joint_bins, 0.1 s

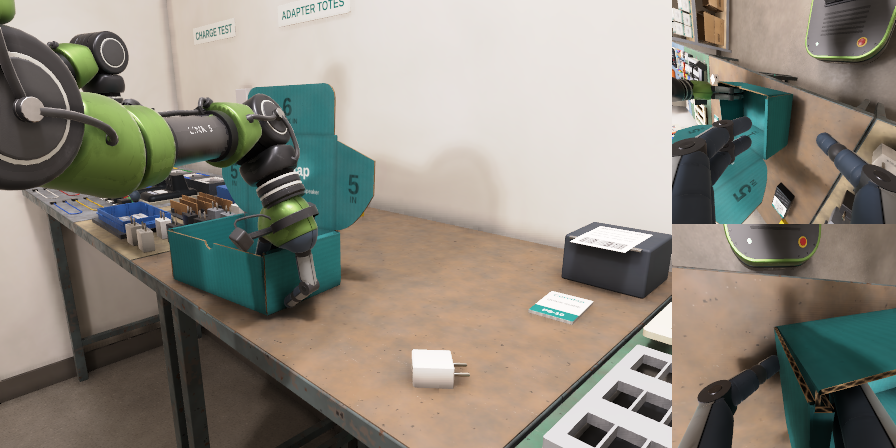R joints -20 1 89 -28 -95 -71, 456 -109 23, 6 21 -98, -4 98 20, 3, tips 0 -11 142, 12 9 145, -12 9 145. L joints 15 -2 113 0 -111 -102, 427 228 163, 3 -64 -77, -4 76 -64, 70, tips 0 44 145, 12 -43 146, -12 -43 147. Torso joints 747. Base. Camera 42 -601 299, 70 66 -26, 68 -74 -3

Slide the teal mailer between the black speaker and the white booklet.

128 128 129 128 128 128 0 128 128 128 128 128 128 128 127 127 128 128 129 128 128 128 143 128 128 128 128 128 128 128 128 128 128 140 127 127
